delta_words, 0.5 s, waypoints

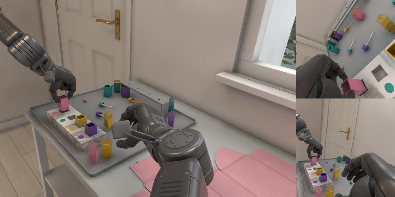R -40 314 460, -54 70 47, 10 -50 86, 36, tips 15 21 124, 21 72 125, 4 72 125, -12 73 122, -28 75 109. L -274 386 758, -20 96 20, -73 -1 -68, 12, tips 15 -27 124, 16 -64 125, 6 -45 63, -10 -42 56, -22 -42 51. Base. Camera 472, 2 44 90, 100 -5 0

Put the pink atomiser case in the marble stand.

R right 1 cw 1 open 1t500499500i500500500m500500500r500500500l500500500 L down 16 tipaway 0 close 12t501486496i501512496m500500500r500500500l501501501 B500500500
